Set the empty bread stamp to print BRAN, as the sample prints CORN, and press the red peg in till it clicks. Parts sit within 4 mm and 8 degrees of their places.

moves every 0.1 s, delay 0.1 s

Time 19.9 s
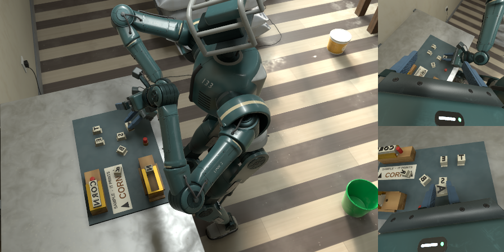C551 R438780480434563459447499585027e437701550 L454716458447567552577514562110e497730376

R509498483500481499500e498514526
R509498484500480499500e500519528
R509498484499480500500e501519526
R509499484499481500500e501517522
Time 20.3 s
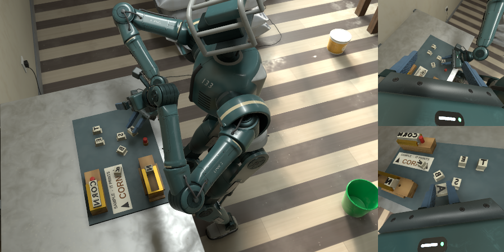C551 R441779473449563442424500566027e436708561 L454715458447567552577514562110e497730376

R509499483499481500500e501514518
R509499483500481500500e501514515
R509499483500481500500e501512511
R510499483500481500500e501511505
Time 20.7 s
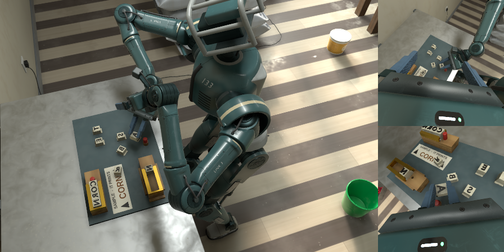C551 R446778464470563428408499538027e437714567 L454716458447567552577514562110e497730376

R510500482500481500500e499506502
R510500482499481500500e499504496
R510500481499481500500e498501491
R510500480500481500500e497493484
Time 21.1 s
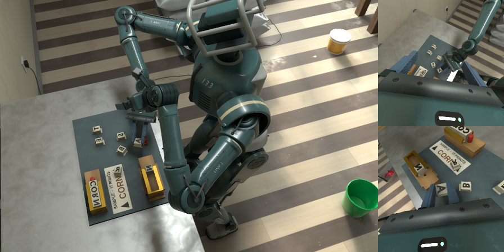C551 R450779457489563423401500514027e436716566 L454715458447567552577514562110e497730376

R511501479500481500500e497480475
R512501479500481500500e499468465
R512502478500482500500
R511502478500484500500
